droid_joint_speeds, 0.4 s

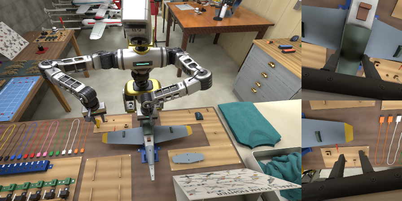R joints 109 68 -109 123 95 -85 44, 360 -270 177, 0 0 -100, 18 -98 0, 36. L joints 99 14 -107 103 96 -73 87, 370 0 121, -2 0 -100, 0 -100 0, 54. Torso joints 475. Base. Camera 870 -34 851, -69 7 -72, 11 99 0

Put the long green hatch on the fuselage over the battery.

[0.00, 0.00, 0.00, 0.00, 0.00, 0.00, 0.00, 0.68, -0.03, -0.02, -0.03, -0.01, -0.03, 0.01, 0.01, 0.53, 0.000, 0.000, 0.000, 0.000]
